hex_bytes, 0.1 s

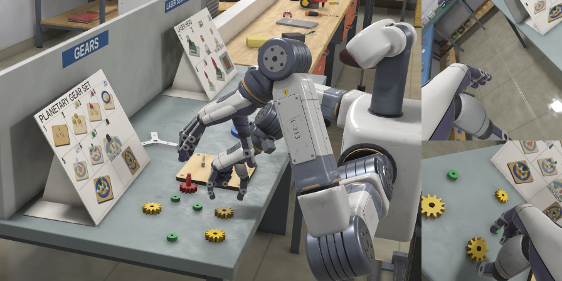R 76 769 1578, 0 100 0, -100 0 -2, 35, tips 15 13 124, 16 80 125, 6 44 74, -10 40 66, -22 39 60. L 39 489 1157, 0 100 0, 96 0 -27, 96, tips 15 12 123, 21 -106 124, 4 -106 125, -13 -107 122, -28 -104 102. Camera 828, 2 37 93, 100 -5 0

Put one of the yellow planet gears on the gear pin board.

80880187C800800800A3A800800800800800800800800800800800800800800800800800800800800800000800800800800800800800800800800800800800800800
